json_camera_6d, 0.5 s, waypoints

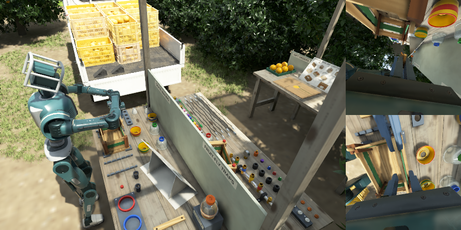R -424 18 1747, 0 79 62, 91 -26 33, 30. L -456 -20 1808, 39 79 -47, 91 -25 33, 5. Base. Camera 1297, 0 -79 -61
{"right": {"position": [-0.424, 0.018, 1.747], "rotation": [-0.418, -0.558, 0.716, 0.908, -0.259, 0.328], "gripper": 0.030}, "left": {"position": [-0.456, -0.020, 1.808], "rotation": [-0.141, 0.554, 0.821, 0.911, -0.252, 0.326], "gripper": 0.005}, "base": [0.000, 0.000, 0.000]}

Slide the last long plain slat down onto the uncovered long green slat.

{"right": {"position": [-0.425, 0.018, 1.747], "rotation": [-0.415, -0.550, 0.725, 0.910, -0.249, 0.332], "gripper": 0.000}, "left": {"position": [-0.456, -0.019, 1.807], "rotation": [-0.140, 0.554, 0.820, 0.911, -0.252, 0.326], "gripper": 0.000}, "base": [0.000, 0.000, 0.000]}
